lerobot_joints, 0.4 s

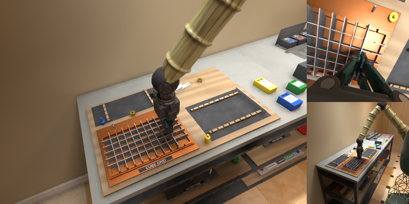R joints 140 7 19 114 -36 -32 63, 672 -113 920, 3 -1 -100, -38 -93 0, 1. Torso joints 618. Base. Camera 340 216 1490, 57 -47 -68, -69 -71 -9
{"j1.pos": 139.7, "j2.pos": 7.2, "j3.pos": 18.8, "j4.pos": 114.0, "j5.pos": -35.9, "j6.pos": -32.2, "j7.pos": 63.3, "grip.pos": 1, "t1.pos": 617.8, "forward.pos": 0.0, "left.pos": 0.0, "turn_left.pos": 0.0}

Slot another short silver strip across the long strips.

{"j1.pos": 138.2, "j2.pos": 7.9, "j3.pos": 18.9, "j4.pos": 113.5, "j5.pos": -35.6, "j6.pos": -32.2, "j7.pos": 62.5, "grip.pos": 0, "t1.pos": 617.9, "forward.pos": 0.1, "left.pos": 0.0, "turn_left.pos": 0.0}
